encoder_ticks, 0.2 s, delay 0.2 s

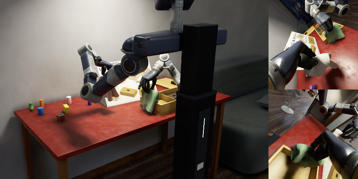R joints 35 17 -30 115 67 -115 -59, 335 -98 896, -1 20 -98, -5 98 20, 6, tips 15 26 124, 21 45 124, 7 47 125, -13 48 122, -28 88 110. L joints 25 56 -37 79 81 -101 -55, 500 81 973, -1 -16 -99, 4 99 -16, 5, tips 16 -30 125, 21 -51 126, 3 -49 126, -13 -47 122, -28 -88 110. Torso joints 545. Base. Camera -902 992 1452, 74 -59 -31, -62 -79 0
2444,2245,1702,3351,2812,736,1371,6,15,26,124,21,45,124,7,47,125,-13,48,122,-28,88,110,2327,2688,1623,2944,2969,902,1425,5,16,-30,125,21,-51,126,3,-49,126,-13,-47,122,-28,-88,110,545,0,0,2048

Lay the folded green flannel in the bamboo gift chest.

2759,2229,1492,3266,2832,736,1191,0,18,56,113,19,30,115,5,38,120,-12,48,122,-28,88,110,2327,2689,1623,2943,2969,902,1426,0,19,-64,110,19,-30,115,5,-39,120,-13,-47,122,-28,-89,110,544,0,0,2048
